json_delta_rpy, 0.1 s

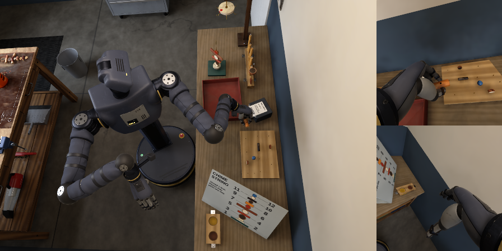R 497 -74 1262, 0 0 -100, 100 0 0, 96, tips 15 -12 123, 21 106 124, 4 106 125, -13 107 122, -28 104 102. L 304 552 958, 41 -8 -91, -20 -98 0, 7, tips 15 -31 124, 16 -62 125, 7 -45 63, -10 -43 56, -22 -42 51. Camera 783 125 2424, -39 7 -92, 43 90 -12

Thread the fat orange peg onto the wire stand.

{"left": {"position": {"x": -19.3, "y": 6.0, "z": 12.1}, "rotation": {"roll": 0.1, "pitch": 0.0, "yaw": 1.6}, "grip": 0.00}}
